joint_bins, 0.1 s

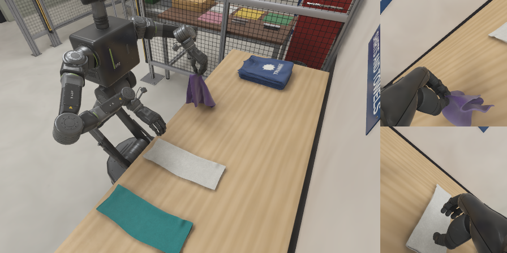R joints 69 54 -101 141 7 -86 97, 375 -164 931, 25 0 -97, 97 -1 25, 47, tips 15 16 124, 21 78 125, 4 78 125, -13 78 122, -28 80 109. L joints 64 50 -52 130 52 -100 64, 420 192 1062, 0 0 -100, -100 -1 0, 0, tips 12 -36 124, 22 -49 125, 4 -51 126, -13 -47 121, -28 -49 110. Torso joints 345. Base. Camera 881 -782 1761, -32 61 -72, 89 46 0

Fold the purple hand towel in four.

128 127 128 128 128 127 128 126 128 128 128 128 128 128 128 128 128 128 128 128 128 128 128 128 129 128 128 128 129 128 0 128 128 128 128 128 128 128 128 128 128 128 128 128 128 128 128 118 110 128
